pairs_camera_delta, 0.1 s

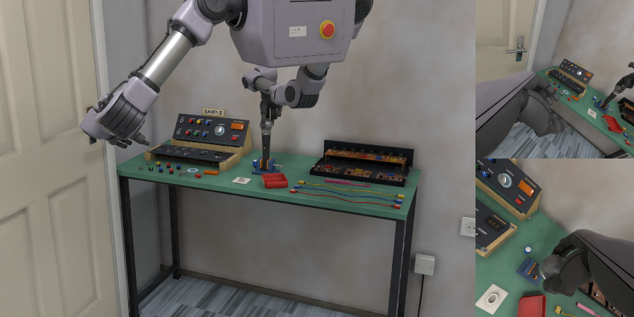R 114 -135 2127, -9 99 7, 36 -4 93, 43, tips 14 17 124, 23 75 125, 5 75 125, -11 40 60, -27 38 54. L -312 -59 1740, 74 42 53, 45 27 -85, 39, tips 15 -20 124, 23 -74 125, 5 -74 125, -11 -40 66, -27 -38 60. Base. Camera 744, -1 -95 -31

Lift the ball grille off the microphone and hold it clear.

R: position x=+0 y=-1 z=+0 rotation rx=-0.3 ry=-27.5 rz=-9.1 grip=-14 thumb thumb_x=+1 thumb_y=+16 thumb_z=-3 index index_x=-1 index_y=-9 index_z=-2 middle middle_x=+0 middle_y=-9 middle_z=-2 ring ring_x=+0 ring_y=+1 ring_z=-2 little little_x=+0 little_y=+1 little_z=-1 | L: position x=+0 y=+0 z=+0 grip=-1 thumb thumb_x=+0 thumb_y=+1 thumb_z=+0 index index_x=+0 index_y=+0 index_z=+0 middle middle_x=+0 middle_y=+0 middle_z=+0 ring ring_x=+0 ring_y=+0 ring_z=-1 little little_x=+0 little_y=+0 little_z=+0 | base forward=+0 left=+0 turn_left=+0.0
